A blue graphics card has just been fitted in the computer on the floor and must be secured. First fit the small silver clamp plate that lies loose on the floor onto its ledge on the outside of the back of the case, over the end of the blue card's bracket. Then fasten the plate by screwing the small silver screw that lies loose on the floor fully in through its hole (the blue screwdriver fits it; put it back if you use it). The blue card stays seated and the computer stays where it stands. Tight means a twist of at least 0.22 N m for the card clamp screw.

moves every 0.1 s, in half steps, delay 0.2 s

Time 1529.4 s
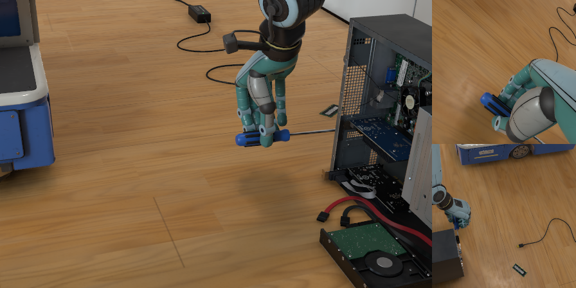C529 R523621480515596477466527590018t518538647i525574648m505574649r485570645l467573630e481460470

R504506490529498502500
R506502490541498509500
R506496490545498514500
R508484495532502520500
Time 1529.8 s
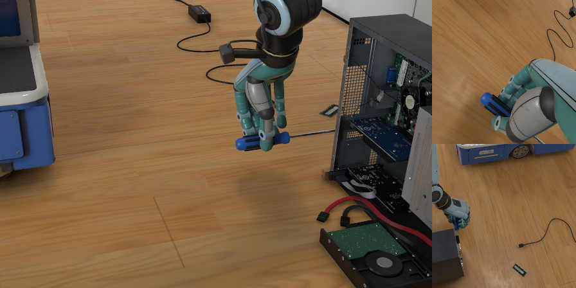C529 R523623479517598486465519592018t518538647i525574648m505574649r485570645l467573630e480465464

R506470501513504525500
R505472508490504517500
R503480511471504505500
R500492512457500494500
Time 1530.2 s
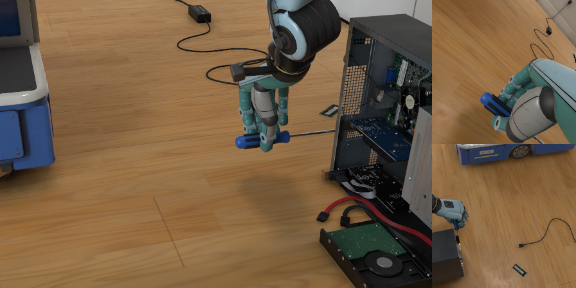C529 R523621480506600502465501594018t518538647i525574648m505574649r485570645l467573630e478470460

R500498512455498486500
R500512504469496478500
R499524497487494475500
R501522491510494483500
